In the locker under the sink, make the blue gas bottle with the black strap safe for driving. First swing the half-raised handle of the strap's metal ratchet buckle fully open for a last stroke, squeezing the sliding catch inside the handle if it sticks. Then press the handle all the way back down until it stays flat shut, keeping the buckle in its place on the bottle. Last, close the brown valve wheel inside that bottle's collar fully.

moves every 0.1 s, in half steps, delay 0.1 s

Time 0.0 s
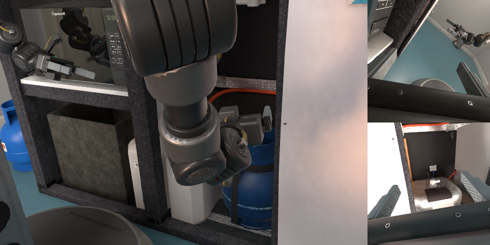C525 R525578426528508596405516526110e496511334 L421572507588520457467460415110e322505514

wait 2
R500504500
R500508500e500508500 Le496504501
R500512500e500512500 L500498500
R500514500e502514498 L500498500e489508504
R500516500e500516498 Le487508503
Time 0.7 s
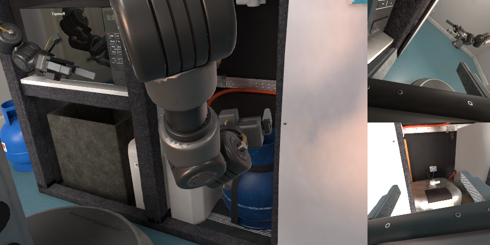C525 R525580426528508596405516526110e496513334 L421572507588520457467460415110e321505514

R500520500e500522498 Le487512503
R500524500e500526500 Le485514503
R500528500e500528500 Le485514505
R500532500e500532500 Le483516504
R500534500e500534500 Le481518504
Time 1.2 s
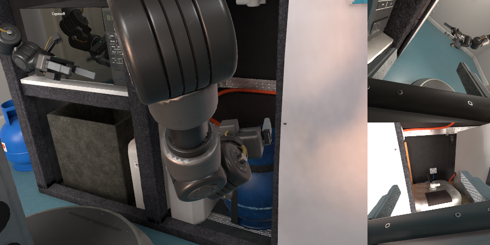C525 R525586426528508596405516526110e496518334 L421572507588520457467460415110e318508515

R500536500e500538500 L500498500e481520504
R500538500e500540500 Le480520506
R500542500e500542500 Le480522506
R500544500e500544500 Le480524506
R500546500e500546500 Le480524506
